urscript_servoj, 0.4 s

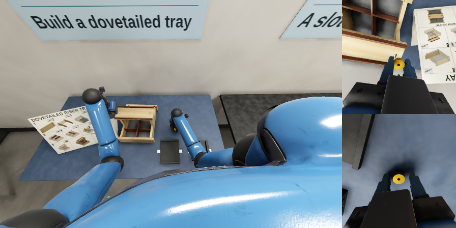R joints -6 4 91 0 -95 -105, 458 -177 16, -1 0 -100, 93 36 -1, 46. L joints -2 23 109 0 -115 166, 585 201 261, 30 -1 -95, 25 97 7, 26. Torso joints 763. Base. Camera 97 -21 855, 51 -17 -84, -31 -95 0
servoj([-0.1004, 0.0684, 1.5912, 0.0032, -1.6655, -1.8377]) # right
rq_move(131) # right
servoj([-0.0299, 0.4066, 1.8979, -0.0010, -2.0021, 2.9050]) # left
rq_move(186) # left
set_torso([0.763])
set_base([0.000, 0.000, 0.0000])

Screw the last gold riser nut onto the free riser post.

servoj([-0.0989, 0.0682, 1.5916, 0.0032, -1.6660, -1.8392]) # right
rq_move(255) # right
servoj([-0.0299, 0.4065, 1.8988, -0.0010, -2.0026, 2.9050]) # left
rq_move(255) # left
set_base([0.000, 0.000, 0.0002])
